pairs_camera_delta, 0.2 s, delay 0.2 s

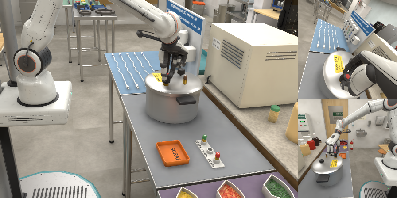R 80 -106 1325, -6 88 46, 37 -41 83, 26, tips 22 40 176, 34 88 178, 9 88 178, -14 58 82, -31 58 74. Base. Camera 735, 5 -89 -46

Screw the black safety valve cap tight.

position x=+1 y=-1 z=-1 rotation rx=-1.8 ry=+28.7 rz=+13.9 grip=-15 thumb thumb_x=+0 thumb_y=+24 thumb_z=-7 index index_x=-2 index_y=-11 index_z=-3 middle middle_x=+0 middle_y=-12 middle_z=-5 ring ring_x=+0 ring_y=+2 ring_z=-2 little little_x=+0 little_y=+1 little_z=-2 | base forward=+0 left=+0 turn_left=+0.0
